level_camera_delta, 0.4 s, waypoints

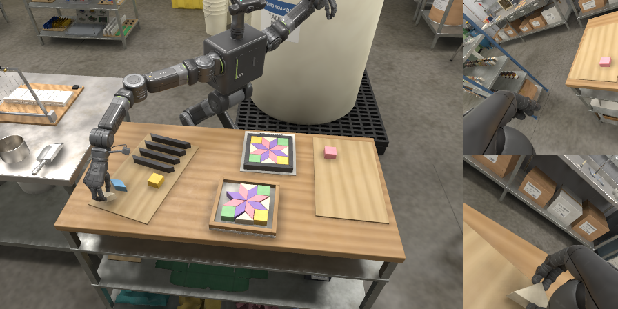R -497 1045 889, 0 100 0, -24 0 -97, 24, tips 15 27 124, 24 66 125, 6 66 125, -10 41 58, -21 40 53. L 397 648 1634, 0 100 0, -67 0 74, 96, tips 15 12 123, 21 -106 124, 4 -106 125, -13 -107 122, -28 -104 102. Base. Camera 1100, -1 69 73, 100 1 0

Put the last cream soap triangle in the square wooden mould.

R557451498500480500485t501506499i499497499m500497499r500500500l500500499 L500500501500500500500 B500500500
